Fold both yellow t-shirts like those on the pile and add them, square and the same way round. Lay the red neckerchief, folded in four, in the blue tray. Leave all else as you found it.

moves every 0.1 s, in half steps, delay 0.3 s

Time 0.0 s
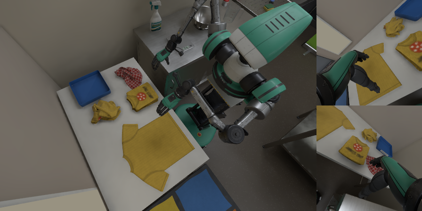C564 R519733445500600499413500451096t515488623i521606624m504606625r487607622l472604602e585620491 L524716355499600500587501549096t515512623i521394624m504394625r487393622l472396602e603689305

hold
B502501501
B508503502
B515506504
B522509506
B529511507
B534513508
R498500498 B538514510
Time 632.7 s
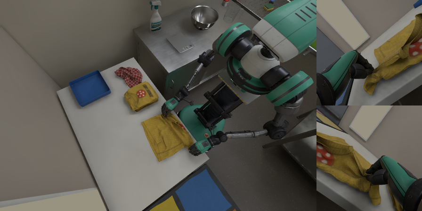C564 R530772363462585464438448442000t512542624i521551626m501551626r487547622l472549609e606734468 L569770300452585478577553534000t511457624i521452625m502449626r488453622l473451610e696730324

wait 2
R504498502 L504498502500500502500
R508494506498500502500 L508496506
R512492510496500504500 L512492510498500506500
R516492509496500504500 L516490511496500508500
R518492511496500504500 L518492513496500508500
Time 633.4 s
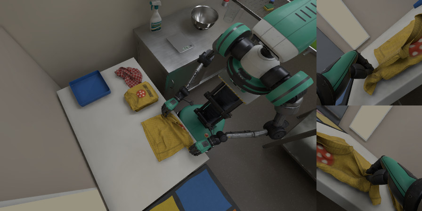C564 R531772363462585463438447442000t512542624i521551626m501551626r487547622l472549609e607734468 L570770300451584478577554534000t511457624i521452625m502449626r488453622l473451610e697730325

R516492511494500506500 L518492511496500508500
R518496511494500506500 L516496511498500508500
R518498511494500506500 L516496511498500506500
R518498511494500506500 L518498511496500508500
R518500511494500506500 L518502513496500508500
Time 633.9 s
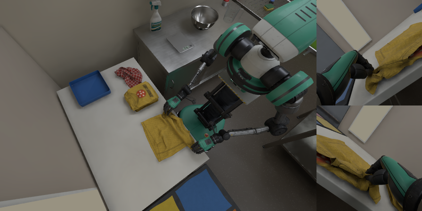C564 R535770366458582460440442444000t512542624i521551626m501551626r487547622l472549609e615735470 L574767303445580476573560532000t511457624i521452625m502449626r488453622l473451610e703732333

R518502513494500506500 L518504513496498508500
R518504513494500506500 L518504511496498508500
R518506511494500506500 L518506511496500510500
R518508511492500506500 L518508511496500508500
R516508509494500506500 L518508511496500508500
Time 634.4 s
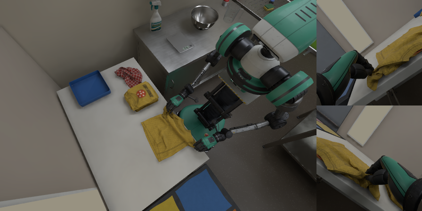C564 R539770369455578456443437447000t512542624i521551626m501551626r487547622l472549609e624735470 L578768306441576474570565531000t511457624i521452625m502449626r488453622l473451610e706733343

R514508510494500506500 L514508510496500506500
R510506508496500504500 L510508508498500504500
R506506506 L508506506498500504500
R504504502500500502500
hold
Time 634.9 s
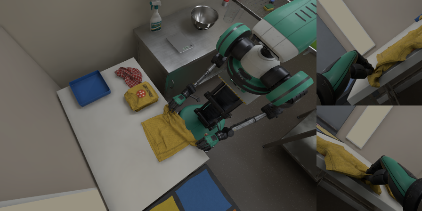C564 R543772372450572452447431451000t512542624i521551626m501551626r487547622l472549609e635734467 L583769309435571471565571529000t511457624i521452625m502449626r488453622l473451610e706734360

hold
hold
hold
R498492502502502496500t507530485i498481491m503492495r500502500l500501500 L500494498502500496500t507471486i498515493m503509495r500498500l499498500
R500488502t505513494i499495498m503500498r500507500l499506500 L500488498504500494500t506488494i499502498m502500498r500493500l498491501
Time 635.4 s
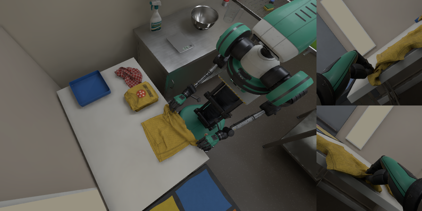C564 R544772373449571452448430451000t512542624i521551626m501551626r487547622l472549609e638734465 L584770309434569471563572528000t511457624i521452625m502449626r488453622l473451610e705734364

R500490500502500496500t503493499i500509499m501510499r499519502l499518501 L502490500504500494500t504508499i500488501m501490499r500484500l499485501
Rt503486500i500513499m501511499r500513500l500514500 L502496500t504515500i500484501m501490498r500487500l501488500
Rt503484501i500513499m501513500r501507499 L500500500t505517501i500483500m501488499r500493499l501492499
Rt501490501m501507500r501504499l501505499 Lt501510501i500491500m501493501r500494500l501495499
Rt500497500i500502500 Lt500503500i500497500l500495499
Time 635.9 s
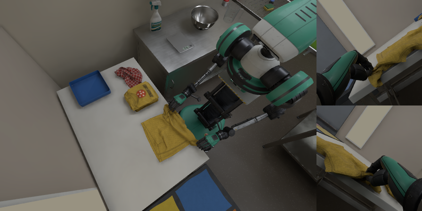C564 R544771373451573453446432451002t514540623i521556625m503557625r487560623l471561610e636734468 L584769309437572472566569530001t513460623i521445625m503443625r488442622l471440611e708733358

Rr500503500
Li500501500
hold
hold
R506496506t500493500i500507500m500506500r500507500l500507500 L508496502t500506501i500494500m500494500r500494500l500494500
R512490514m500507500 L518490505t500507501i500493500m500493500r500492500l500493500
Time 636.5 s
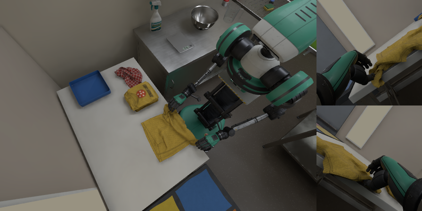C564 R544771373451573453446432451023t515528624i521566625m504566625r488566622l472568609e635734468 L584769309437572472566569530024t515472624i521434625m504434626r488434622l472431609e708733357

R517482517 L524482507498500502500t500506500r500494500
R517478519 L524476505
R508470514502500500500 L514470502500500500500
R500464506 L504464496502500498500
R494458498502500498500 L498460494502500496500e522484431
R492458498502500498500 L496456492e518482425
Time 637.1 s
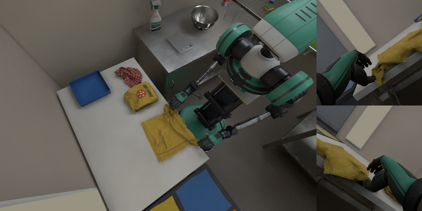C564 R547767377451574453446432451037t515521624i521573625m504573625r488573622l472575609e637731474 L589765310436572472565570529037t515479624i521427625m504427626r488426622l472425609e714730357

R492460496504500496500 L494460494502500496500e512484430
R492466496504500494500 L492466494502500494500e504486432
R488472494508500492500 L488470494504500490500e495482420
R484476491512500488500 L484474493508500486500
R480478487514500486500 L480478491509500482500
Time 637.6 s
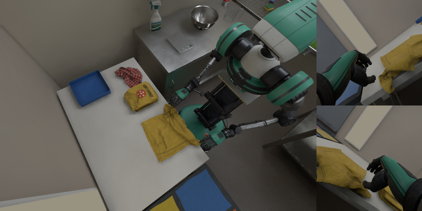C564 R545757377453576455444435449037t515521624i521573625m504573625r488573622l472575609e628730481 L588754309439574473568567530038t515479624i521427625m504427626r488426622l472425609e718726339

R477478485514500486500 L476480489507500480500
R475480483516500485500e416492493 L470480489507502480500
R471482481516500485500 L468482489507502480500
R467484479513500484500 L464482487509500480500
R465486477513500484500 L458484485509500482500
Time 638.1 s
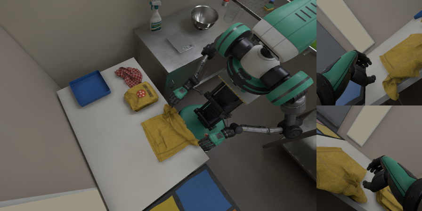C564 R541751374462585464437447443037t515521624i521573625m504573625r488573622l472575609e608729482 L583748307450584478576555534038t515479624i521427625m504427626r488426622l472424609e710721318

R461486473514500486500 L454486486507500482500
R461488471514500486500 L452488486507500482500
R461490471514500488500 L454490486507500484500
R465494475512500488500 L458494487508500486500
R473494481508500492500 L468496491506500490500
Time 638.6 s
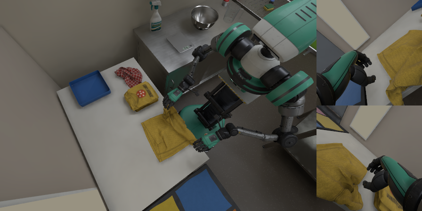C564 R533748368473593474432463437037t515521624i521573625m504573625r488573622l472575609e593728474 L574745304464592484584539537038t515479624i521427625m504427626r488426622l472424609e697720309

R484496487504500494500 L478496495504500494500
R492496492502500498500 L488498498500500496500
R498498498
L500498500500500500500
hold
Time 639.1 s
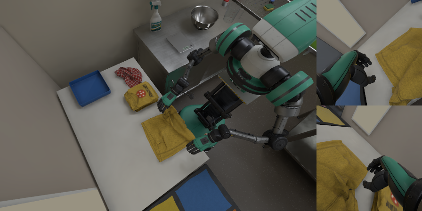C564 R526746362483597483429476434037t515521624i521573625m504573625r488573622l472575609e582726463 L564744301476596490588526539038t515479624i521427625m504427626r488426622l472424609e682720306

hold
hold
B504500500
B511500500
B518500500
B525500500
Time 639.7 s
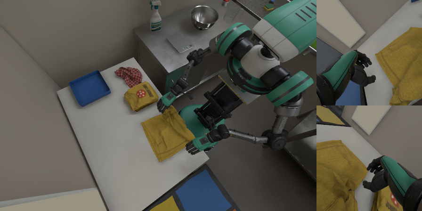C564 R526746362483597483429475434037t515521624i521573625m504573625r488573622l472575609e582726463 L564744301476597489588526539038t515479624i521427625m504427626r488426622l472424609e681720306

B531500500
B536500500
B539500500
B541500500
B540500501
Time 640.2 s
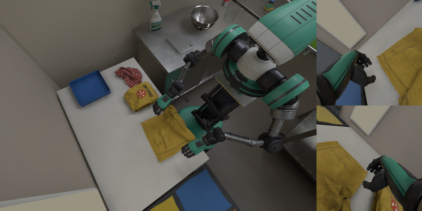C564 R517746356482597483429475434037t515521624i521573625m504573625r488573622l472575609e574726457 L556744295476596489588526539038t515479624i521427625m504427626r488426622l472424609e673720301

B539500501
B536500500
B532500500
B526500500
B519500500
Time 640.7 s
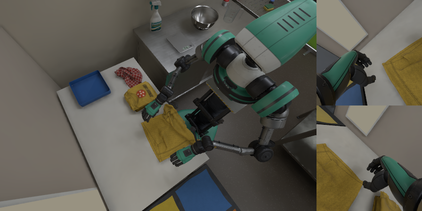C564 R499746344483597483429476434037t515521624i521573625m504573625r488573622l472575609e556726446 L538744284476597489588526539038t515479624i521427625m504427626r488426622l472424609e655720289

B511500500
hold
hold
hold
hold
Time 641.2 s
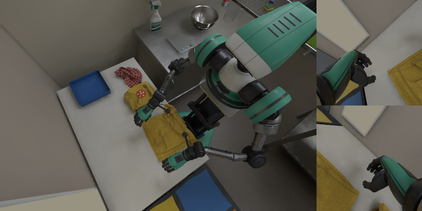C564 R489747337483597483429476434037t515521624i521573625m504573625r488573622l472575609e546726439 L527744277476597490588526539038t515479624i521427625m504427626r488426622l472424609e645720283

hold
R502500494502502498500 L496500504498506498500
R508500490502502496500 L496500512498512494500
R513498484504504492500 L497500520496520490500
R515500479506506490500 L495500524494526488500
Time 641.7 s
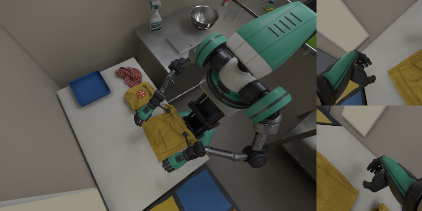C564 R489746338483597483429476434037t515521624i521573625m504573625r488573622l472575609e546727438 L528744277476597489588526539038t515479624i521427625m504427626r488426622l472424609e645720282

R515502477506506488500 L491502524494530488500
R515504477506506488500 L491504524494530488500
R515504479506506488500 L493504522494528488500
R515504481508506490500 L493504522494528488500
R515504481508506490500 L493504522494528488500
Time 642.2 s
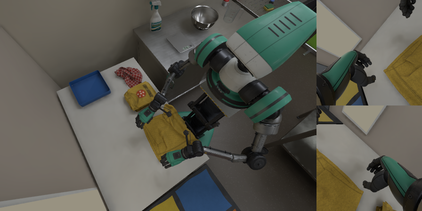C564 R493747333491599487425485436037t515521624i521573625m504573625r488573622l472575609e545728430 L526744283483598489597519518038t515479624i521427625m504427626r488426622l472424609e641717279

R513506482506508488500 L493504522494530488500
R511508482506508488500 L495508520496530488500
R511510484506506490500 L493508518496528488500
R510508486506506490500 L495508518494528488500
R510510486506506488500 L495508518494528488500
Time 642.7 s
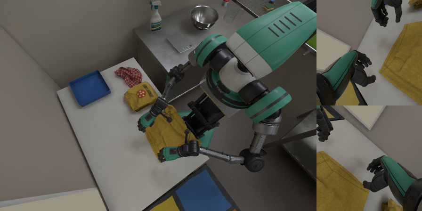C564 R498748328501600494420497440037t515521624i521573625m504573625r488573622l472575609e545728421 L525746288491599486599508491038t515479624i521427625m504427626r488426622l472424609e635714277

R510510486506506488500 L495510516494530486500
R508510488506506490500 L494512514494530486500
R508512490506506490500 L496512514494528488500
R506514490506506488500 L496512514494528488500
R506514490506506488500e491492480 L496512512494528488500
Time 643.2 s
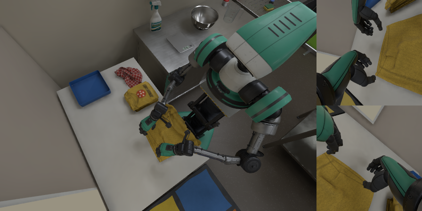C564 R501751324510599498417507444037t515521624i521573625m504573625r488573622l472575609e545727415 L523748292497598482594497467038t515479624i521427625m504427626r488426622l472424609e629712276

R506514492508506490500e487488484 L496514510494528488500
R504516494508506490500e486488488 L498516508494528488500
R504516494506506488500e488488488 L498516508494528488500
R502518496506506488500e488488490 L498516508494528488500
R502518496506506490500e488488490 L498516506494528488500
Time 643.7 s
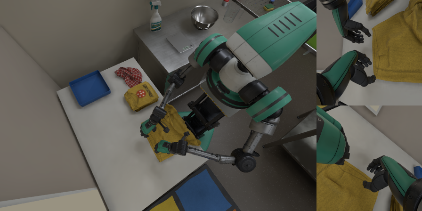C564 R503754322520598504416519450037t515521624i521573625m504573625r488573622l472575609e543725410 L523752296503597476582484445038t515479624i521427625m504427626r488426622l472424609e622710277

R500518498506506490500e488490492 L498518502494526488500
R500520500504506490500e490492496 L500522502496524490500
R498526500e488492504 L500526502498514494500
R500532500e488492510 L500532500
R500536502e494498510 L500536502
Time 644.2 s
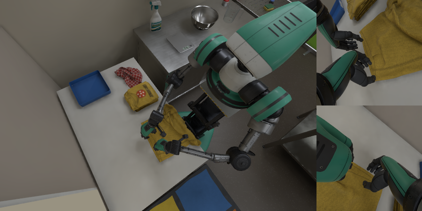C564 R504759321530595508416530456037t515521624i521573625m504573625r488573622l472575609e540722407 L522757297507595469563472427038t515479624i521427625m504427626r488426622l472424609e614708279

R500534502500500500500 L500534500
R500528500 L502528500
R500518500 L502518500
R502508500 L500508500
L500502500
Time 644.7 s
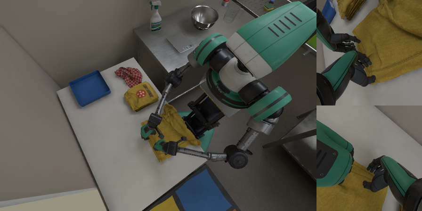C564 R504768321533594509416533457037t515521624i521573625m504573625r488573622l472575609e539721408 L522766297507594467557469424038t515479624i521427625m504427626r488426622l472424609e613710281

R500500500
hold
hold
R502500500 L500502500
R502502500 L500504498
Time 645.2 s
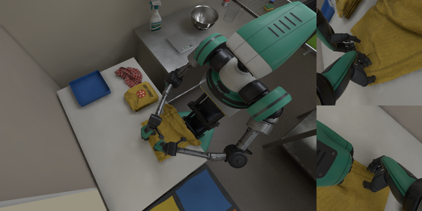C564 R504770321533594508416533457037t515521624i521573625m504573625r488573622l472575609e539722408 L522767297507594467557469424038t515479624i521427625m504427626r488426622l472424609e613710282

R502504502 L500504498
R502504502 L502504498
R502504500 L502504500
R502504500 L500504498
R502504500 L500504498
L500504498
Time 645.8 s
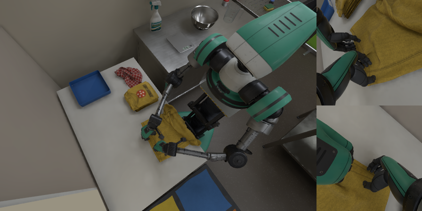C564 R505771321533594508416533457037t515521624i521573625m504573625r488573622l472575609e539722408 L522769297507594467557469424038t515479624i521427625m504427626r488426622l472424609e613710282

R500504500 L502504500
R502504500 L502504500
hold
hold
hold
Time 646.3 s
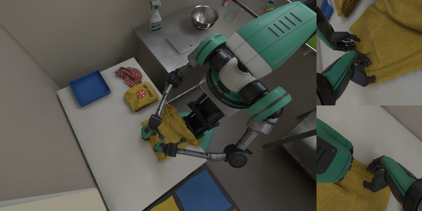C564 R505772321533594508416533457037t515521624i521573625m504573625r488573622l472575609e540722409 L522770296507594467557469424038t515479624i521427625m504427626r488426622l472424609e613710282

R500500502 L500500498
R500502502 L500502498
R502504500 L500504498
R502504500 L500506500
R502504500 Li500499500
R500504500 L502504498
R502504500m500500501 Li500498500
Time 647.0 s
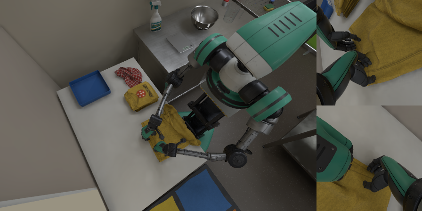C564 R505773321533594508416533457037t515521624i521573625m504573625r488573622l472575609e540723409 L522770296507594468557470424037t515479624i521428625m504427626r488426622l472424609e613711282

R502504500 Li500497500
Ri500501501 Li500497501
L500506498
Rm500502501
hold
Ri500502500
Li501496501
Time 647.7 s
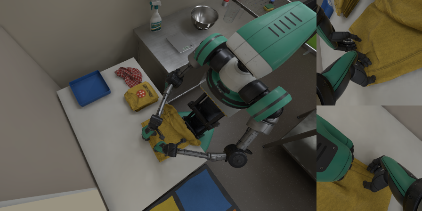C564 R506773321532594508416532457037t515521624i521573625m504572625r488573622l472575609e540723409 L522770296507594468558470424037t515479624i521428625m504427626r488426622l472424609e613711282

Rm500502501
R500506502 Li500495501
Li500495501
R502508502m500503500
Ri500502500 Li500495501
Rm500503501
Li500494500
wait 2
Li501494501
Ri500502501
Rm500503502
L502506498
L504504494
L506504490
Rm500504501 L508504488i500495501
L509504484i500497501
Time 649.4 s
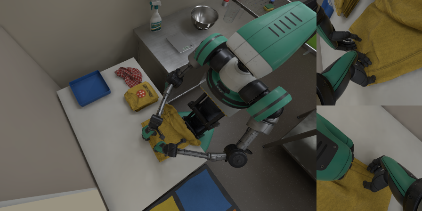C564 R506773321532594508416532457037t515521624i521573626m504573625r488573622l472575609e540723409 L522770296507594468558470424038t515479624i521427625m504427626r488426622l472424609e613711282

L509502484
L509502484i500500501
Ri500503500 L507502484i500502500
L507502484i500503500
L509502484i500503499
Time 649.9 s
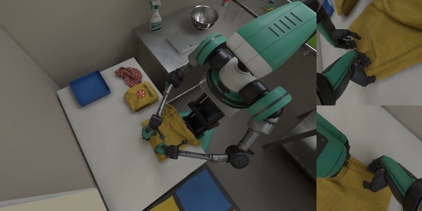C564 R506773321532594508416532457037t515521624i521573626m504573625r488573622l472575609e540723409 L524770293507594468558470424040t515480624i521422626m504427626r488426622l472424609e615710281

L509500484i500503499
L507498484i500503499
Rm499505501 L508498486
L508500486
L506504486
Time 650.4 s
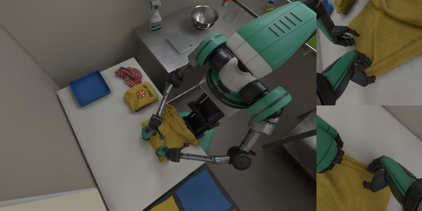C564 R506773321532594508416532457037t515521624i521573625m504573625r488573622l472575609e540723409 L527770289507594467558469424038t515480624i521426626m504427626r488426622l472424609e618710279

L506504486
L506502488
L504502490
Rm500504502 L502502494
hold
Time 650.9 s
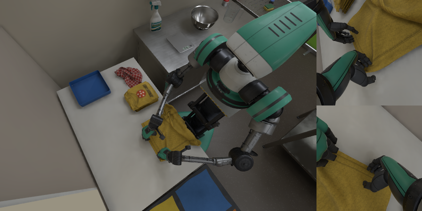C564 R506773321532594508416532457037t515521624i521573625m503573625r488573622l472575609e540723409 L529770285507594467557469424038t515480624i521427625m504427626r488426622l472424609e620709278

Ri501503500
Rm501505502
hold
R500504502 L498498498
R500494500m500505502 L498492498
R500480500i500501501 L500486500
R500466500i499499500 L500482500
